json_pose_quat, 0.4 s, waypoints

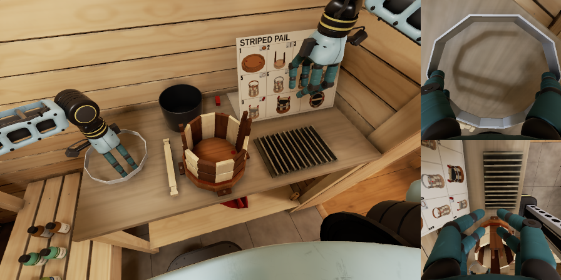R 425 -350 1071, 0 0 -100, -100 0 0, 19, tips 18 -18 131, 19 18 131, -19 18 132, -19 -18 132. L 492 197 856, 1 1 -100, 87 49 2, 112, tips 18 86 120, 19 -81 123, -19 -81 123, -19 86 120. Base. Head -15 54. Camera 124 -20 1364, 56 -15 -81, -26 -96 0
{"right": {"position": [0.425, -0.350, 1.071], "rotation": [0.000, 0.706, -0.708, -0.001], "gripper": 0.019, "thumb": [0.018, -0.018, 0.131], "index": [0.019, 0.018, 0.131], "middle": [-0.019, 0.018, 0.132], "ring": [-0.019, -0.018, 0.132]}, "left": {"position": [0.492, 0.197, 0.856], "rotation": [0.004, 0.502, 0.865, 0.008], "gripper": 0.112, "thumb": [0.018, 0.086, 0.120], "index": [0.019, -0.081, 0.123], "middle": [-0.019, -0.081, 0.123], "ring": [-0.019, 0.086, 0.120]}, "base": [0.000, 0.000, 0.000], "head": [-0.266, 0.948]}

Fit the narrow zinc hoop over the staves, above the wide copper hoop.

{"right": {"rotation": [0.000, 0.706, -0.708, 0.000], "ring": [-0.019, -0.019, 0.131]}, "left": {"position": [0.446, 0.209, 0.842], "rotation": [-0.004, 0.503, 0.864, 0.002], "thumb": [0.018, 0.113, 0.086], "index": [0.019, -0.118, 0.071], "middle": [-0.019, -0.118, 0.072], "ring": [-0.019, 0.117, 0.078]}}
